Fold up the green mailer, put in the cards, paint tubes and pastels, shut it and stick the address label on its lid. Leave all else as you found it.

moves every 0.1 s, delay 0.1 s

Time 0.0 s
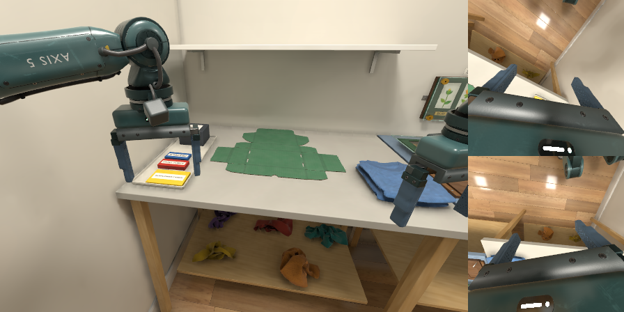C526 R577563311500600500402500483109e624516253 L467556333500600500401500483110e412514283 E490527

hold
B503499498
B510495494
B519490487
B529484481
B537480475
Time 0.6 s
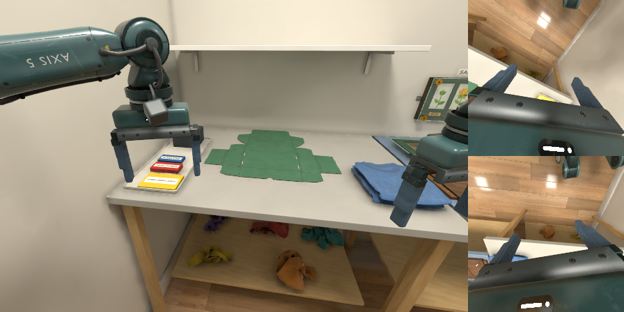C526 R577563311500600501402500483109e623516253 L467556333500600501401500483110e411514281 E490527

B545476471
B550473467
B554470464
B557468461
B558468461
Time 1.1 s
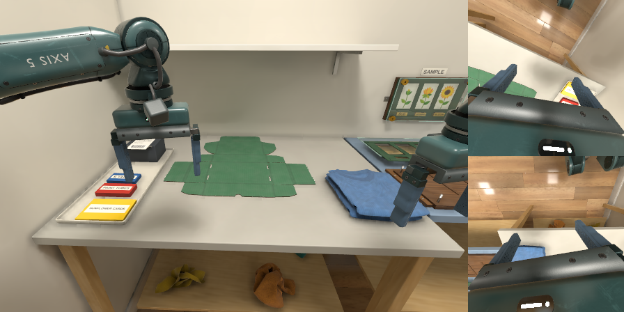C526 R577563311500600500402500483109e624516253 L467556333500600500401500483110e412514283 E490527

B557469462
B554470464
B550472466
B545475470
B539479474
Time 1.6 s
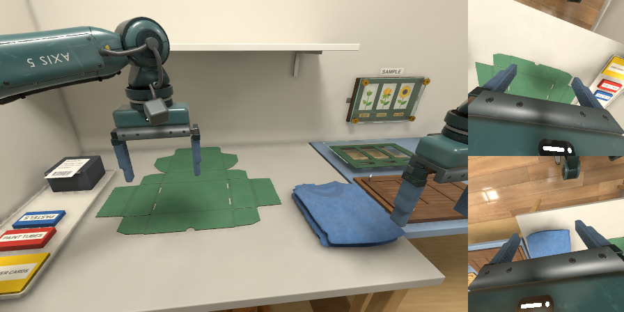C526 R577563311500600500402500483109e624516253 L467556333500600500401500483110e412514283 E490527

B531484479
B522489485
B512493492
hold
hold
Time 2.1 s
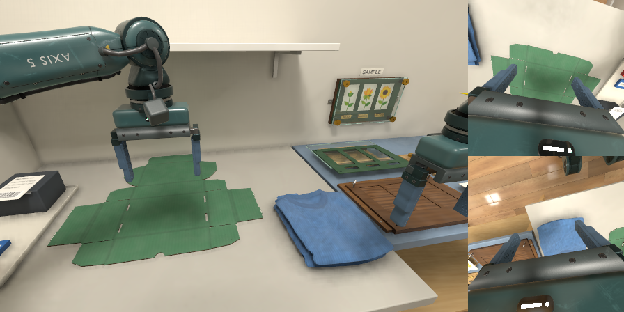C526 R577563311500600500402500483109e624516253 L467556333500600500401500483110e412514283 E490527

hold
hold
hold
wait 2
E509513
E525536
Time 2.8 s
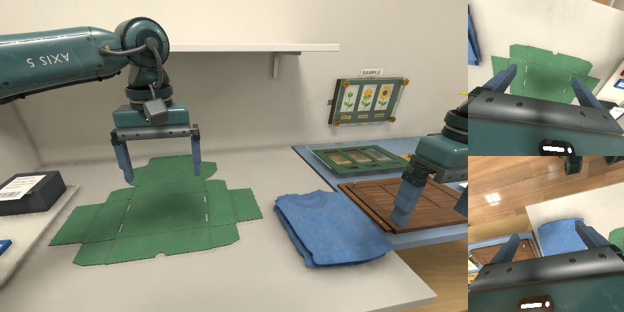C526 R577563311500600500402500483109e624516253 L467556333500600500401500483110e412514283 E490527

E538557
E540559
E528541
hold
hold
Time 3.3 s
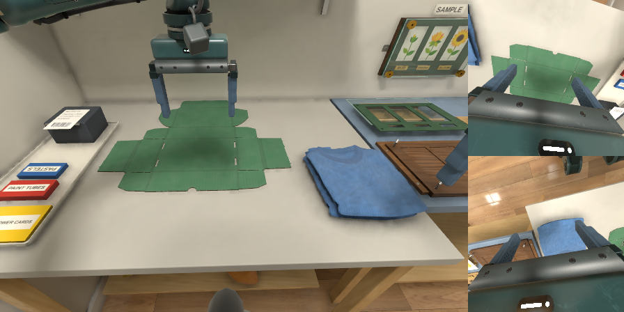C540 R590557298500600500400500499109e627510233 L486550338500600500400500499110e423508298 E499541

hold
hold
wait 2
R500499500 L500499500
R500494500e500494500 L500494500e500494500
R500486500e500486500 L500486500e500486500
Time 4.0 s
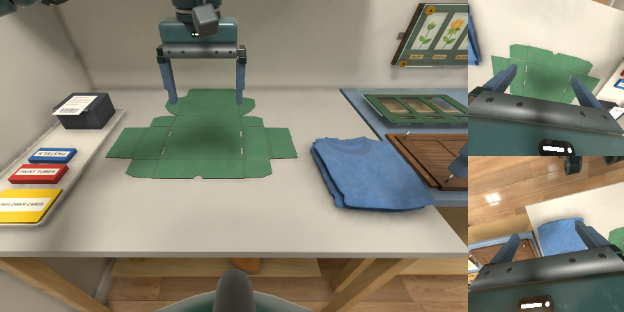C541 R591556298500600500400500500109e627509232 L487549338500600500400500500110e424508299 E500542

R500481500e500481500 L500481500e500481500
R500483500e500482500 L500483500e500482500
R500488500e500487500 L500488500e500487500
hold
hold
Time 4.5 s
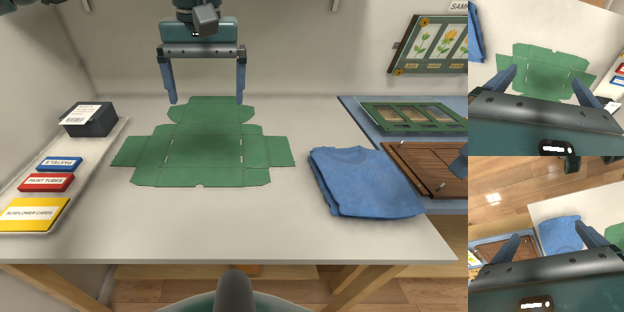C541 R591556298500600500400500500109e627509232 L487549338500600500400500501110e424508299 E500542

hold
hold
L494516508500486500460
L489533516500471500460
L487541519500466500460
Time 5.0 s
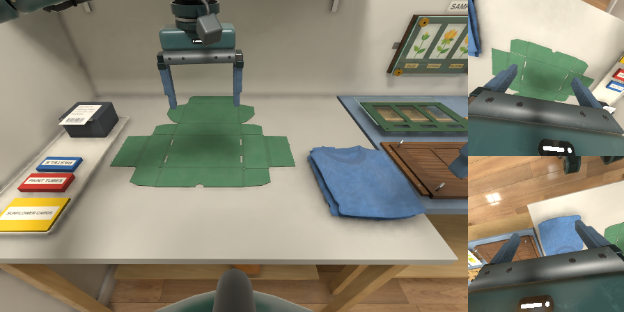C541 R591556298500600500400500500109e627509232 L485556342500600500402500479099e423510300 E500542

L489540517500466500460
L490541514500466500460
L491543513500465500500e498514505
L492544511500465500500e499514505
L494543509500466500500e500515505
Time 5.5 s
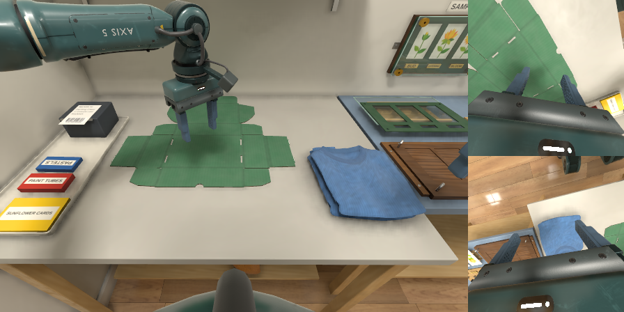C541 R591556298500600500400500500109e627509232 L479580350500600500435500424054e421519303 E500542

L495544507500467500500
L496544506501466500500
L497544504501466500500
L498543502500468500500
L500536500500480500500
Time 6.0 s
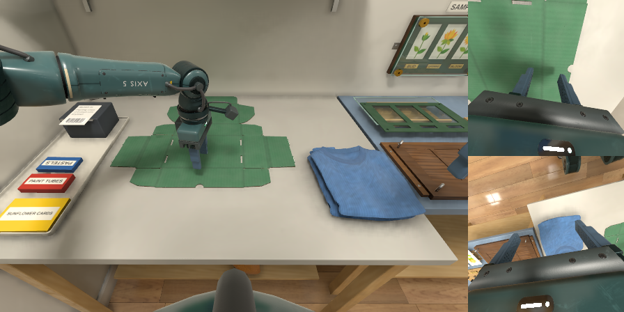C541 R591556298500600500400500500109e627509232 L477604353500600500493500400050e422530306 E500542

L500526499
L500513494
L500510485499500500500
L500510471
L500510459e485492494
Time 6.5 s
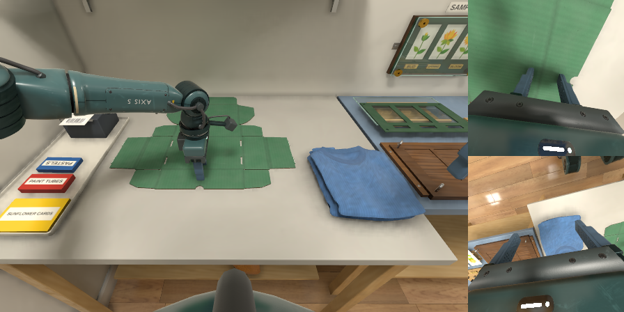C541 R591557298500600500400500500109e627509232 L477609348500600501500501400048e420531305 E500542

L500510454
L500510453
L500510453
L500510454
L499510463
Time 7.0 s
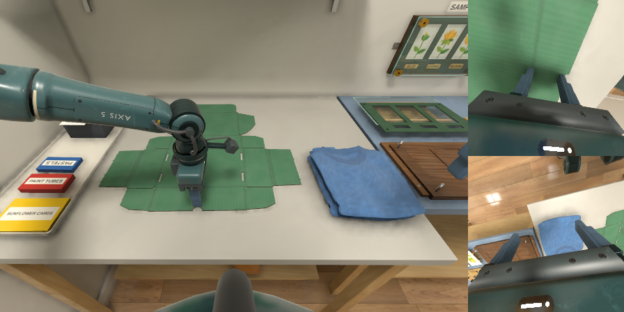C541 R591557298500600500400500500109e627509232 L478609326500600501500501400048e413525302 E500542

L499508474
L499501483
L497491488499500500460
L490478480498501500460e487484489
L482469466497501500460
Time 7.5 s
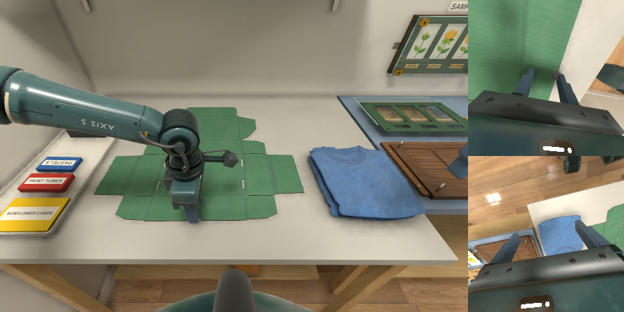C541 R591556298500600500400500500109e627509232 L476604316500600499499499400037e409521299 E500542

L475476456497500500463
L473486454497500500500
L482494470
hold
hold
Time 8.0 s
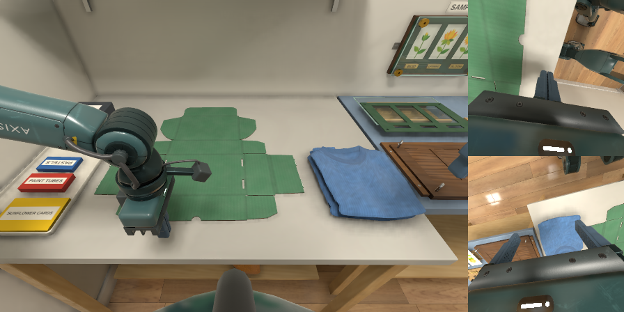C541 R591556298500600500400500500109e627509232 L466597299500600496499496400000e396517290 E500542

hold
hold
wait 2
R500501502501500501500
R501503506503501501500
R502505510506502502500
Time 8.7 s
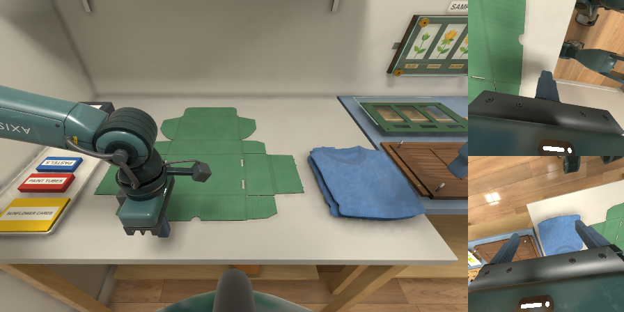C541 R591557299499600502400499501109e628510232 L466597299500600495499495400000e397517290 E500542

R501506514508503503500e504509497
R501507518510503504500e504510497
R502508522512503505500e506516498
R501508527514503506500e507520499
R500508531516504507500e506521500
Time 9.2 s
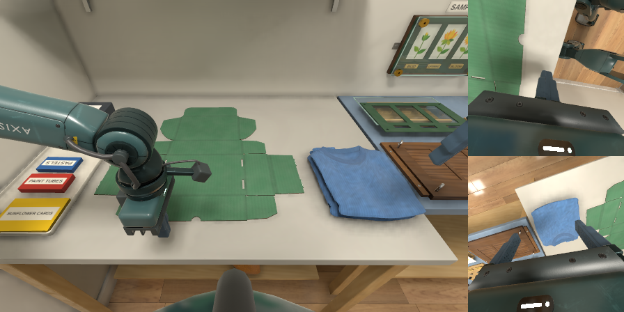C541 R592561308493598520400491505109e630516231 L466597299500600495499495400000e397517290 E500542

R498507534518503508500e507526500
R495505537520502509500e507530502
R491503539521502509500
R486500541523501510500
R481495543525499511500
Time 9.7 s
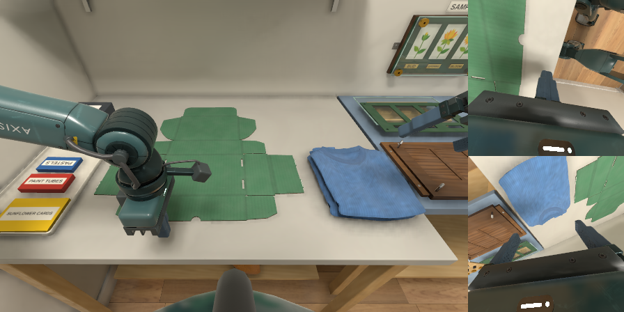C541 R588563330477579557404471502109e634533233 L466597299500600495499495400000e397517290 E500542

R474490543526497512500
R466484540527495513500e499539519
R459477537529493513500e496534521
R455469534531492512500e493531526
R456463533532491511500e489530532
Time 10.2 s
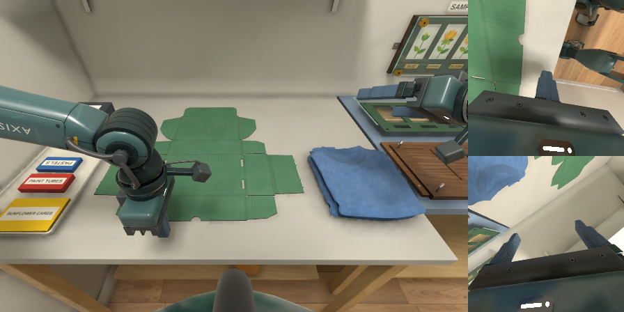C541 R568553351456533583414456472109e632553244 L466597299500600495499495400000e397517290 E500542

R462459533534492509500e485528536
R468461532534494505500e483523537
R471465529533494500500e480520538
R468470525532494496500e478516538
R460476519532493493500
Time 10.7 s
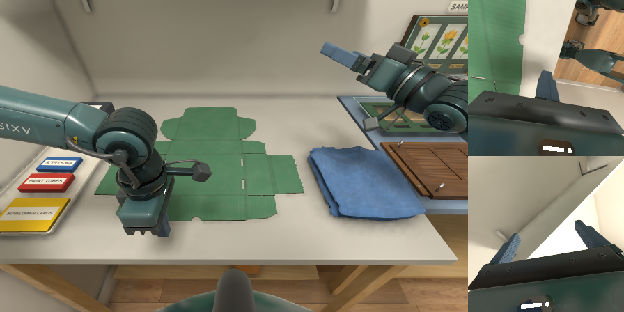C541 R551534366444483581423476441109e625563260 L466597299500600495499495400000e397517290 E500542

R449482510530490490500
R439488502530487487500e471503539
R431496493529484484500e468500538
R425507485528482481500e467495536
R423516479527481478500e466488535
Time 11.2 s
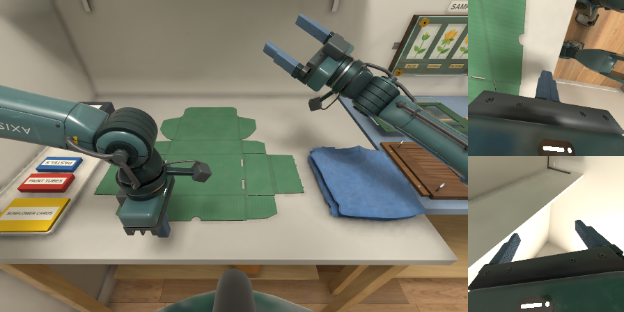C541 R514529366417462541446538425109e606565286 L466597299500600495499495400000e397517290 E500542

R426527475526480475500e465486532
R431537471524479472500e465482529
R440546471522478470500e464480526
R451551473521479468500e464478523
R463555478520480466500e465476519
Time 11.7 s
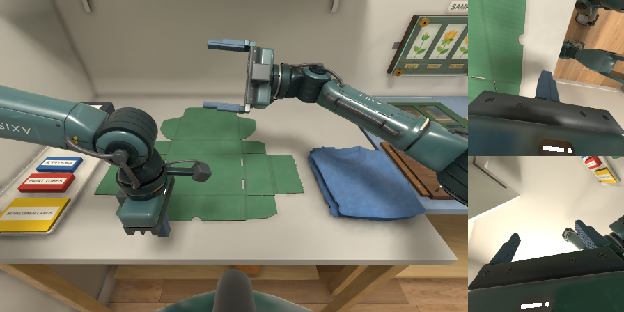C541 R480551351400505493508582443109e586556301 L466597299500600495499495400000e397517290 E500542

R476556484519482466500e466475516
R488554490517483465500e465476513
R500549496516486465500e468476510
R509542502515488466500e471478506
R516534508513490467500e471480504
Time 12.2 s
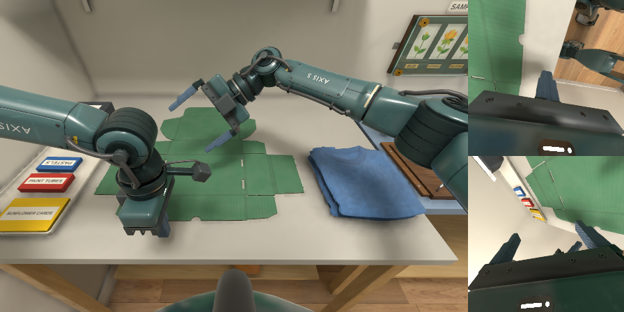C541 R475579347430568477572567481109e568543308 L466597299500600495499495400000e397517290 E500542

R520526512512493469500e472481503
R523518514512495472500e476481502
R524511514511496474500e479483500
R523504514509498477500e481485499
R521500513508499480500e483488499
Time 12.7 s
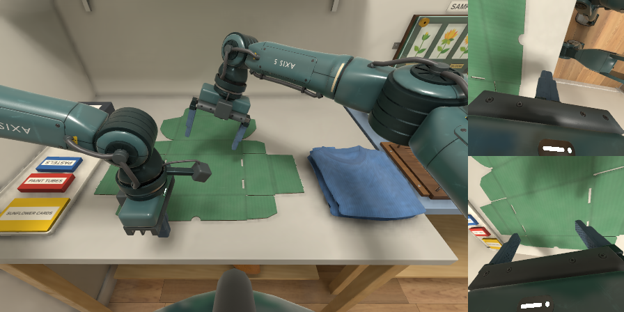C541 R486587354472595489596528499109e557535308 L466597299500600495499495400000e397517290 E500542

R518497512507500483500
R514496509506500487500
R511496507504500490500
R507497505503500493500
R504498502
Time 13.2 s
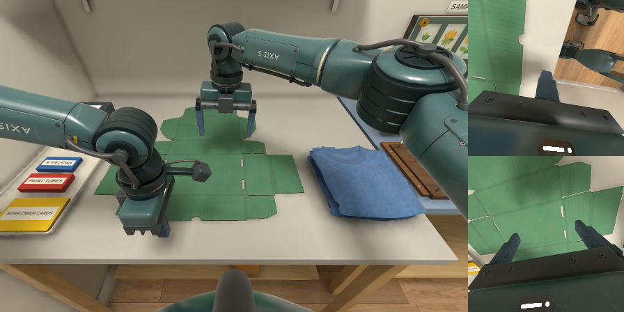C541 R495585359499600499600501501109e550530307 L466597299500600495499495400000e397517290 E500542

R501500500
hold
hold
hold
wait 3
R500523497
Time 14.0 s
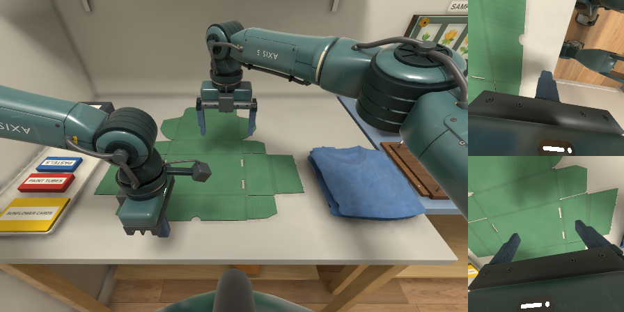C541 R495585359500600500600500501109e550529307 L466597299500600495499495400000e397517290 E500542

R500546495
R501554495
R501550496
R500539497
R500525499
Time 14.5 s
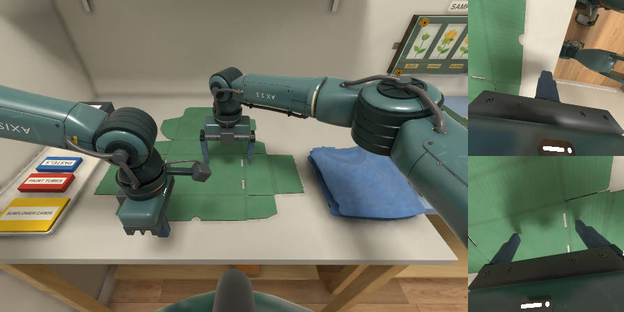C541 R495610357500600500600500501109e552542308 L466597299500600495499495400000e397517290 E500542

R500512499
R500511496 L500501500
R500511489499500501500 L500501501499500500500
R501511481 L500503501
R501512476 L502519500500499500500
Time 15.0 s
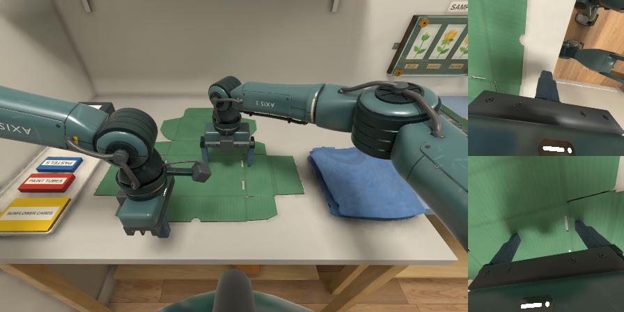C541 R496610354501600502600499501109e554541309 L466598299500600495499495400000e397518290 E500542

R500512476 L504536500500498500500e511514513
R500512482 L503535501
L501523502
L500511501
L500509501
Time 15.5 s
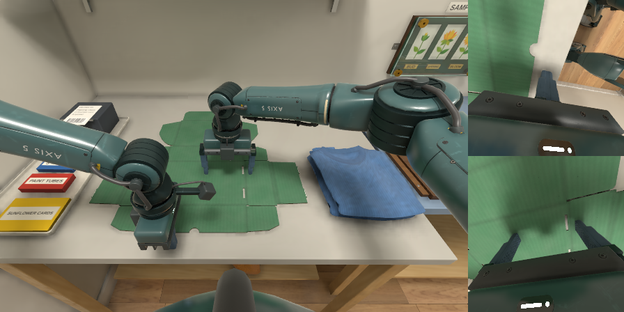C541 R496610349501600502600499501109e558540309 L467610300500600496501496400000e400523295 E500542

hold
hold
R500515496 L499505511
R500518496 L498502520499501500500
L498501520
R500519496
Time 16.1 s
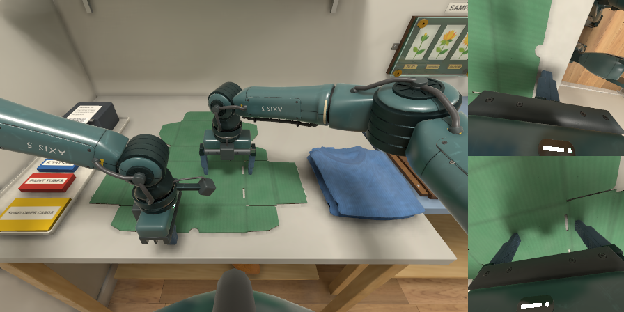C541 R496610349501600502600499501109e557540309 L467610304500600495500495400000e400524295 E500542

L500501505
hold
hold
L500496505502500500500
L500491506503500500500
L500486507504500500500
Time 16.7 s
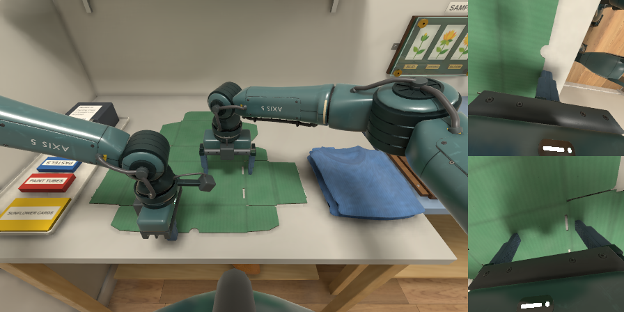C541 R496610349501600502600499501109e557540309 L467609304500600495500495400000e400523295 E500542

L500484509504500500500
L500484512505500500500
L500483514507500499500
L501482518509500499500e497486493
L501484521509500500500
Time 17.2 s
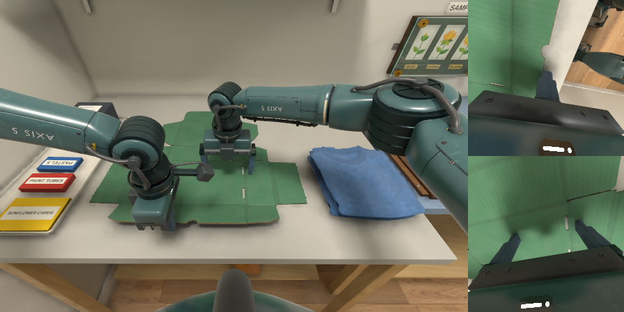C541 R496610350501600502600499500109e557540309 L467601307500600503499503400000e398518292 E500542

L501487524510500500500
L501490527510500499500
L501493531508500499500
L500498533
L498503534502500500500
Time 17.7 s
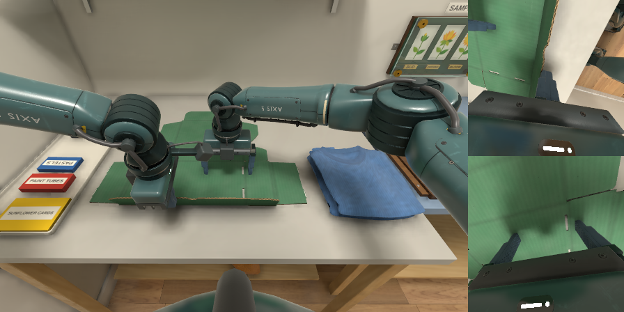C541 R496610350501600502600499500109e557540309 L467594317500599516499516401000e398515291 E500542

L496508533
L493515529e504507506
L490519524
L490518517
L491512507499501501500
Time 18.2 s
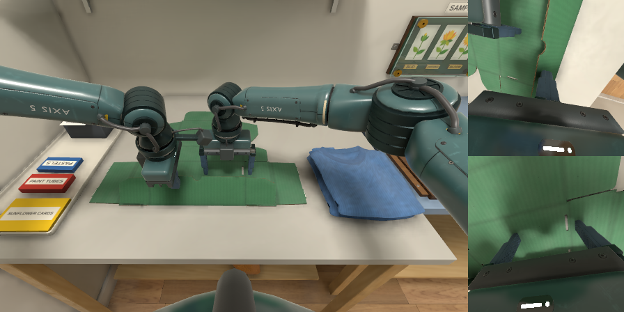C541 R496611349501600502600499500109e557540309 L465599331501598517499517402000e400519294 E500542

L487504485491509502500
L481500464483518503500
L476501454487527502500
L470504457495531501500
L467507474498527500500
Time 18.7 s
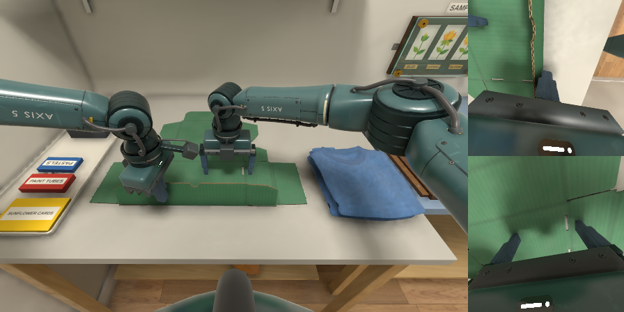C541 R496611349501600502600499500109e557540309 L456601317500600501468501405000e389522285 E500542

L468508492499521500500e477506476
L468509500500518501500
L470508505500517501500
L478507519499519500500
L489505536499522500500
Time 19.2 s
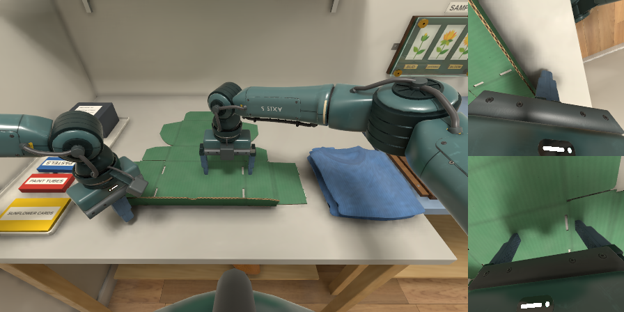C541 R496611349501600502600499500109e557540309 L440605313500600501437501422000e379526275 E500542

L503504545500523498500
L515505545501523496500
L528505536501523495500e524501527
L536503524501523494500
L537502509502523493500
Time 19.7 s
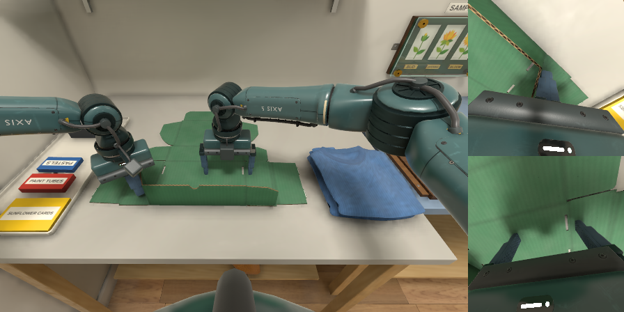C541 R496610349501600502600499500109e557540309 L446606334506600500409506459000e390528288 E500542

L534503496503523493500
L527503484503522495500
L520503479503520496500
L511502486502513498500
L502501501500505499500
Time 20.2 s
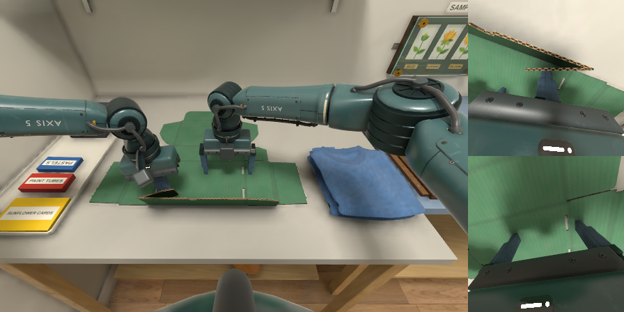C541 R496610349501600502600499500109e557540309 L460607328516599501401516499000e392530290 E500542

L494500522
L489497539e510499508
L487492544
L482488540500500501500
L466487524500500503500
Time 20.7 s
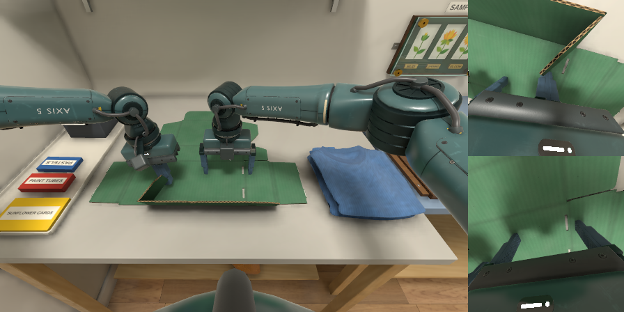C541 R496610349501600502600499500109e557540309 L457605342516599500401516501000e395530293 E500542

L450488509500500506500
L442490502500499507500
L440493500500499507500e479495479
L441499498500500507500e481497480
L442506496500500507500e482500480
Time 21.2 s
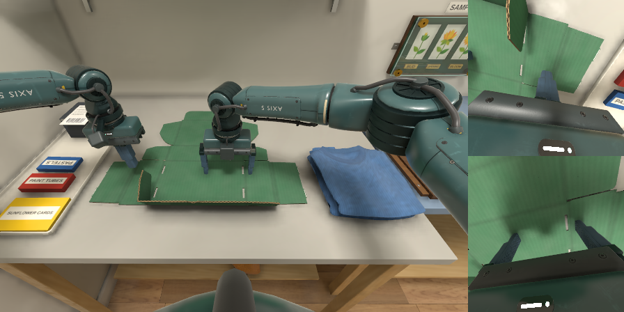C541 R496610349501600502600499500109e557540309 L428598347505600500400505500000e385528283 E500542

L447519493500500507500
L457529491500500507500
L476528493
L495519498
L509509501
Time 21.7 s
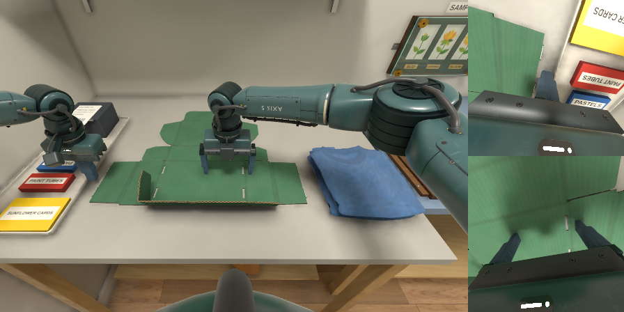C541 R496610349501600502600499500109e557540309 L406608343496600501400496500000e380532277 E500542

L515502502
L513501502
hold
hold
L506496503500501498500
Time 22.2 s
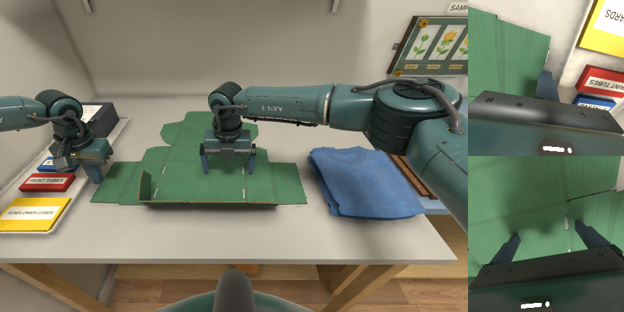C541 R496610349501600502600499500109e558540309 L409609343494600500400494500000e381532279 E500542

L506489505500502497500
L509482505500501495500
L512479505500500494500
L517477504500500491500
L523477504500500489500
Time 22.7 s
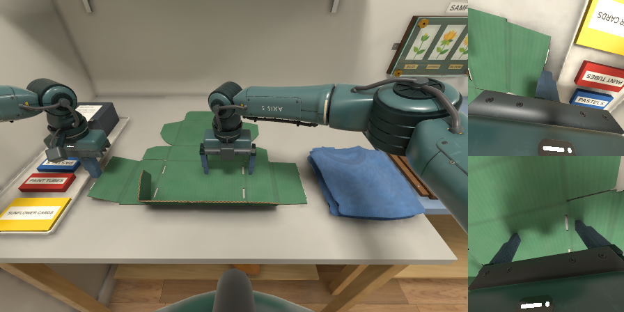C541 R496610350501600502600499500109e558540309 L411601344499600500400499501000e380530278 E500542

L528480503500500488500
L527486505500500490500
L510497512501500500500e508494509
L489506520501500512500
L478509523500500518500
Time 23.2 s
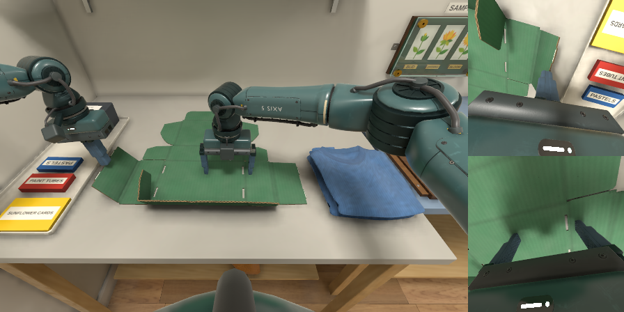C541 R496610350501600502600499500109e557540309 L420593345510600500400510501000e382528279 E500542

L478508523500500518500
L491508527
L506509532500500501500
L513509534500500497500
L516511533500500497500
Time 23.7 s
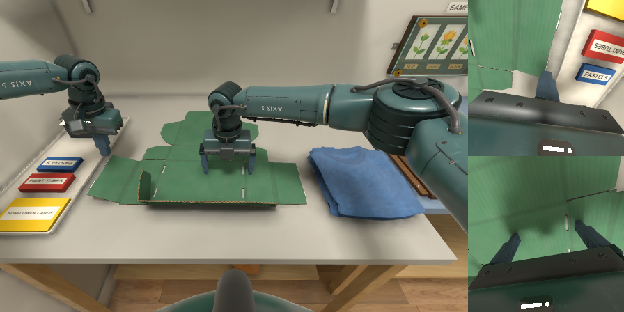C541 R496610349501600502600499500109e557540309 L414597359489599500401489501000e393528291 E500542

L525520526501500496500
L532528517501500496500
L523526509500500497500
L511519504
L509509501
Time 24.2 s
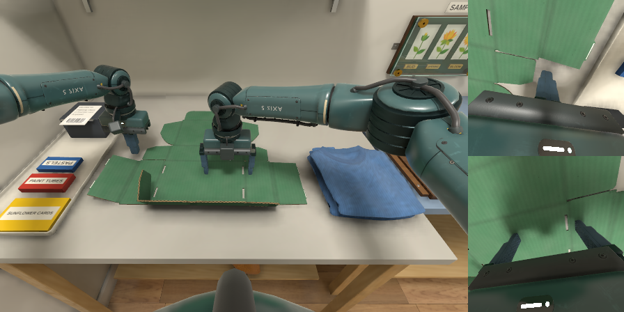C541 R496610349501600502600499500109e557540309 L426608370495600500400495501000e407537301 E500542

L514502501
L512501501
hold
hold
L506496502500501498500
